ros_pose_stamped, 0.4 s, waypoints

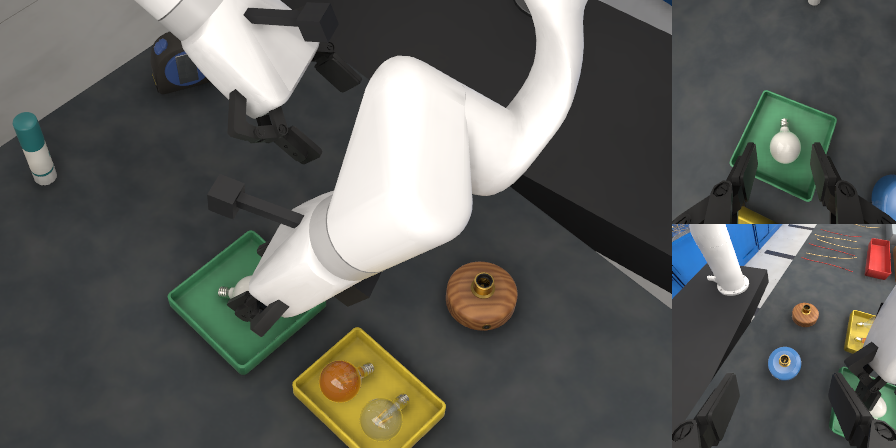R 354 -16 141, -18 75 -64, 97 23 0, 89. L 503 23 68, 13 -55 -82, -97 -23 0, 56. Camera 895 402 969, -45 -33 -83, -59 81 -1
right_pose: {position: {x: 0.3543, y: -0.0159, z: 0.1412}, orientation: {x: -0.563, y: -0.709, z: -0.264, w: 0.334}}
right_gripper: {position: 0.0889}
left_pose: {position: {x: 0.5028, y: 0.0226, z: 0.0684}, orientation: {x: 0.748, y: -0.594, z: 0.233, w: 0.184}}
left_gripper: {position: 0.0565}

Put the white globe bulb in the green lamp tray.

right_pose: {position: {x: 0.3543, y: -0.0160, z: 0.1411}, orientation: {x: -0.562, y: -0.709, z: -0.266, w: 0.334}}
left_pose: {position: {x: 0.4972, y: 0.0456, z: 0.1327}, orientation: {x: 0.763, y: -0.605, z: 0.177, w: 0.142}}
